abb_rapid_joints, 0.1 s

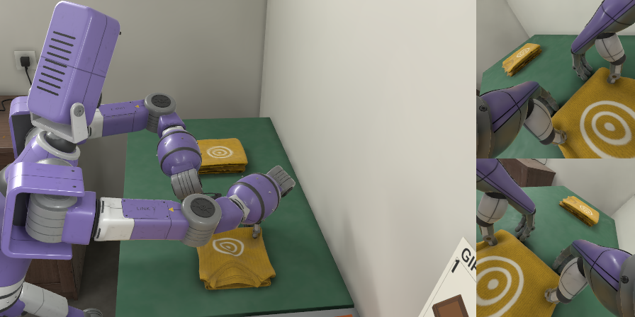R joints 108 5 -75 41 98 -77 -59, 603 21 23, -10 -14 -99, -3 99 -13, 43, tips 15 18 124, 21 76 125, 4 75 126, -13 77 122. L joints 121 20 -106 110 66 -100 157, 471 45 23, 3 -17 -99, -46 -88 13, 44, tips 15 -17 125, 21 -76 126, 4 -76 126, -13 -77 122. Torso joints 337. Base. Camera 148 -1158 985, 28 82 -50, 95 -30 4
T_ROB_R: MoveAbsJ [107.9,5.3,-74.7,40.8,98.2,-77.1,-59.1], vmax, fine, tool0;
T_ROB_R: g_MoveTo 42.6;
T_ROB_R: Set_thumb [14.8,18.0,124.2];
T_ROB_R: Set_index [21.3,75.6,125.3];
T_ROB_R: Set_middle [4.1,75.5,125.5];
T_ROB_R: Set_ring [-12.5,76.9,122.0];
T_ROB_L: MoveAbsJ [121.3,19.6,-106.1,110.4,66.0,-99.6,157.0], vmax, fine, tool0;
T_ROB_L: g_MoveTo 44.2;
T_ROB_L: Set_thumb [15.0,-17.0,124.6];
T_ROB_L: Set_index [20.6,-75.9,125.7];
T_ROB_L: Set_middle [3.9,-76.4,125.7];
T_ROB_L: Set_ring [-12.5,-76.8,122.0];
Set_torso [337.3];
Set_base [0.0,0.0,0.0];

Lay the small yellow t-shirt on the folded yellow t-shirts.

T_ROB_R: MoveAbsJ [107.8,5.1,-74.9,40.5,97.9,-77.0,-59.2], vmax, fine, tool0;
T_ROB_R: g_MoveTo 37.6;
T_ROB_R: Set_thumb [14.8,22.0,124.2];
T_ROB_R: Set_index [21.3,74.2,125.3];
T_ROB_R: Set_middle [4.1,73.5,125.5];
T_ROB_R: Set_ring [-12.5,69.9,122.0];
T_ROB_L: MoveAbsJ [121.4,19.5,-106.8,110.5,65.9,-98.6,157.6], vmax, fine, tool0;
T_ROB_L: g_MoveTo 37.3;
T_ROB_L: Set_thumb [15.0,-22.0,123.6];
T_ROB_L: Set_index [20.6,-72.0,124.7];
T_ROB_L: Set_middle [3.8,-74.3,124.7];
T_ROB_L: Set_ring [-12.5,-69.8,122.0];
Set_base [0.0,-0.1,0.0];
